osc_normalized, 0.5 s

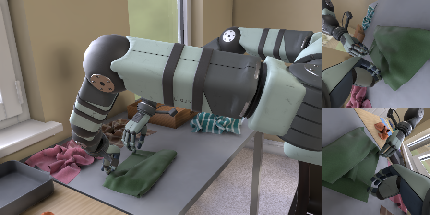R 615 -33 770, 11 2 -99, 9 99 4, 14, tips 12 26 104, 18 53 106, 3 53 105, -11 53 102. L 590 124 766, 23 1 -97, -17 99 -3, 0, tips 12 -40 102, 18 -49 106, 3 -45 104, -11 -42 102. Base. Camera 13 657 1223, 55 -77 -33, -82 -57 -4

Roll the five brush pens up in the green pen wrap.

[-0.024, -0.048, -0.026, 0.029, 0.157, -0.220, 0.46, 0.001, -0.032, -0.001, 0.001, 0.029, -0.004, 0.000, 0.030, 0.001, 0.000, 0.035, 0.000, 0.000, 0.000, 0.000, 0.000, 0.000, 0.000, 1.00, 0.000, 0.000, 0.000, 0.000, 0.000, 0.000, 0.000, 0.000, 0.000, 0.000, 0.000, 0.000, 0.000, 0.000, 0.000]
